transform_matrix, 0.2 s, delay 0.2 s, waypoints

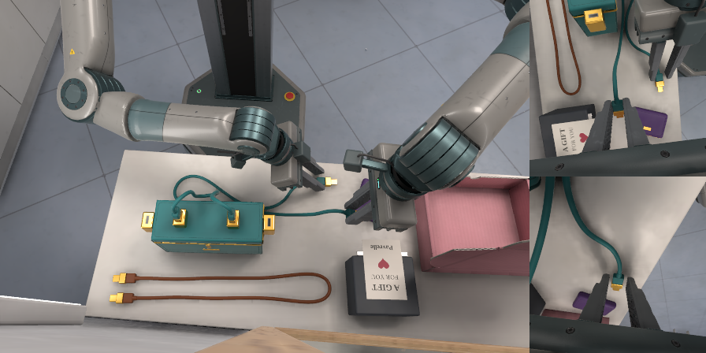R 532 262 824, -2 55 -83, -100 -5 0, 30. L 641 317 934, 1 -19 -98, -100 -5 0, 19. Camera 849 167 1594, -38 -3 -93, -7 100 -1
right matrix: 0.043 -0.999 -0.024 0.532 -0.834 -0.049 0.550 0.262 -0.550 -0.004 -0.835 0.824; gripper: 0.030
left matrix: 0.050 -0.999 0.012 0.641 -0.981 -0.051 -0.188 0.317 0.188 -0.002 -0.982 0.934; gripper: 0.019

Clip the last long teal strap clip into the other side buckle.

right matrix: 0.050 -0.998 -0.034 0.532 -0.832 -0.060 0.552 0.264 -0.553 0.001 -0.833 0.816
left matrix: 0.050 -0.999 0.012 0.641 -0.981 -0.051 -0.188 0.317 0.188 -0.002 -0.982 0.933; gripper: 0.000
